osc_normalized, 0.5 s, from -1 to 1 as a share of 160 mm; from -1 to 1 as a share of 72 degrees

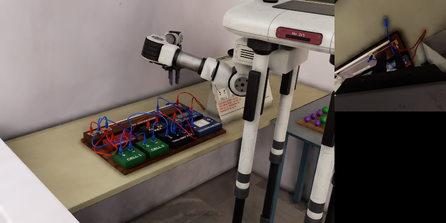R 708 -199 969, -1 -2 -100, -49 -87 2, 23. Base. Camera -393 1315 1676, 54 -72 -42, -79 -61 3

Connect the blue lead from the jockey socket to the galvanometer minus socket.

[0.199, -0.145, -0.394, -0.111, -0.192, -0.014, 0.24, 0.000, 0.000, 0.000]
